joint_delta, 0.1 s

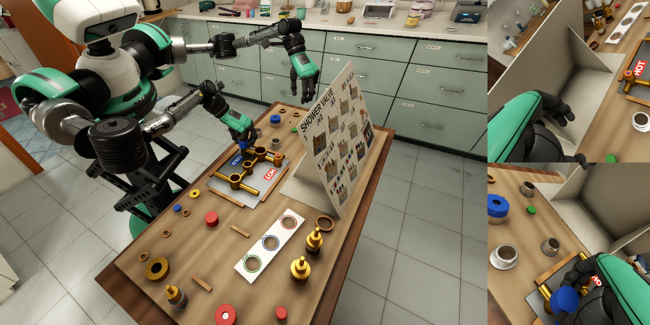R joints 101 19 -99 110 50 -80 91, 469 67 74, 1 1 -100, 99 12 1, 29, tips 10 24 123, 24 67 125, 6 69 125, -10 42 56, -22 42 51. L joints 84 46 -55 78 86 -75 -19, 633 221 186, 0 0 -100, -71 71 0, 47, tips 15 -16 125, 24 -78 125, 6 -78 125, -10 -40 66, -21 -39 60. Torso joints 203. Base. Camera 738 -545 604, -30 66 -69, 94 34 -8

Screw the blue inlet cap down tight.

R485444514459505381633484t511526492i498486496m500487495r500500500l501499501 L501500500501499500501499t500500500i500500500m500500500r500500500l500500500 B500500500
